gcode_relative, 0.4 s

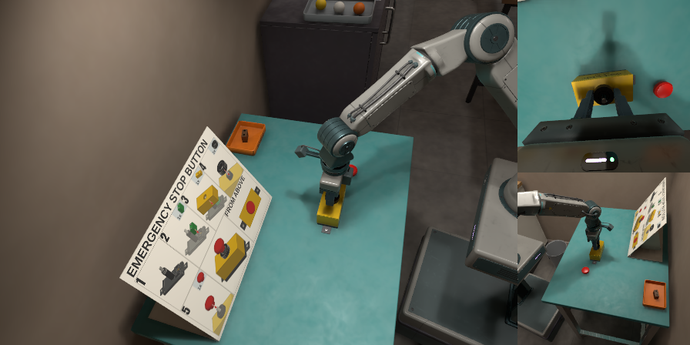R 538 251 72, 2 -1 -100, 15 -99 1, 36. Base. Camera 348 817 893, 38 -52 -77, -87 -48 -11

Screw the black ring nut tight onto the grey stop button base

G91 G1 X0.0 Y-0.8 Z-0.2 A0.8 B0.6 C-46.8 S26.5
M100 (base) 0.1 0.0 0.0
